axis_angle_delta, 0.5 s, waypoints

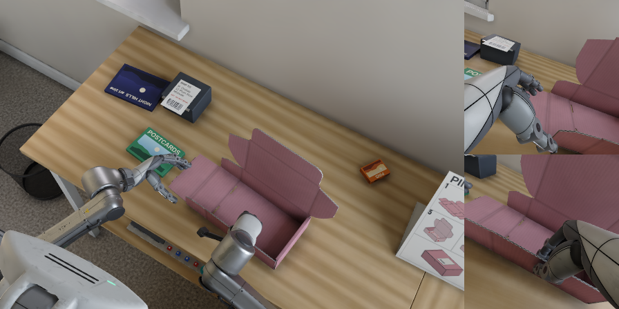R 492 -27 51, -1 21 -98, 100 -7 -3, 0, tips 17 43 134, 24 56 135, 5 56 134, -11 55 132. L 537 185 68, 24 -78 -57, -95 -30 0, 95, tips 10 4 134, 25 -106 135, 6 -107 135, -12 -107 131. Base. Camera 57 -236 1323, 44 24 -87, 52 -86 3

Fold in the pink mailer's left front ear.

right position: 0.2 0.0 -1.2; rotation: 0.11 0.99 0.02 4.3; gripper: 0.1; thumb: 0.5 4.0 -2.3; index: -0.4 -2.3 -1.2; middle: 0.0 -1.1 -0.6; ring: 0.0 -0.7 -0.4
left position: 1.2 -3.3 -1.4; rotation: -0.01 -0.01 1.00 4.8; gripper: 9.5; thumb: 0.0 0.0 0.0; middle: 0.0 0.0 0.0; ring: 0.0 0.0 0.0
base: 0.0 0.0 0.0
